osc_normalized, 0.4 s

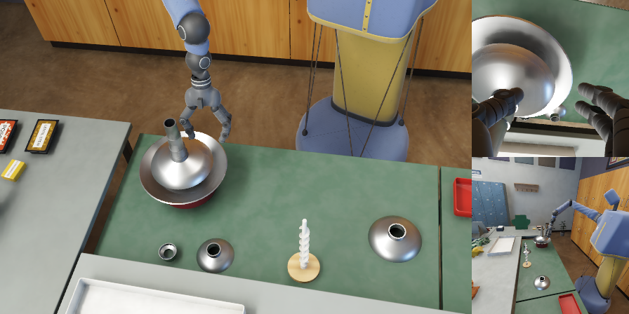R 794 -229 224, 30 14 -94, -41 91 1, 79, tips 0 -52 176, 15 50 178, -15 50 178. Base. Camera 1595 495 1560, -46 -36 -81, -50 86 -10

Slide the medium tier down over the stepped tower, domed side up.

[-0.178, 0.547, -0.046, -0.018, -0.008, 0.132, 0.21, 0.000, 0.065, -0.006, 0.000, -0.049, -0.006, 0.000, -0.050, -0.006, 0.000, 0.000, 0.000]
